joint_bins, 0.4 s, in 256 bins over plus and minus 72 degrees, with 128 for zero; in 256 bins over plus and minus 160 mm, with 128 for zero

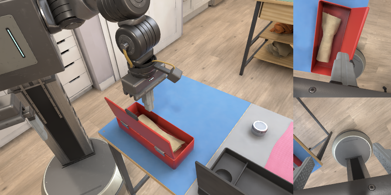R joints 139 -12 -130 99 -32 40 -155, 456 37 1077, 0 0 -100, 0 -100 0, 110. L joints 128 50 -125 117 -75 18 -5, 457 369 1035, 0 1 -100, 37 -93 -1, 0. Torso joints 729. Base. Camera 846 236 1444, -70 23 -67, 41 91 -11

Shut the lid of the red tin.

128 128 128 128 128 128 128 255 118 116 133 125 133 125 139 0 128 128 128 128
